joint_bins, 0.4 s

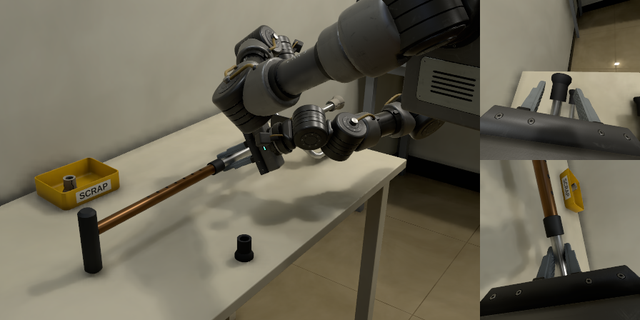R joints 33 -11 -81 79 32 -52 -51, 517 225 73, 75 46 -48, 50 8 86, 18. L joints 55 8 -59 80 -49 -38 27, 637 -80 132, 47 -56 -69, -86 -12 -49, 56. Torso joints 760. Base. Camera -341 1004 607, 66 -63 -42, -69 -72 0

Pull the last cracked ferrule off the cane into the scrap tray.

128 129 128 130 129 127 127 0 137 126 141 155 86 132 180 129 127 128 128 128
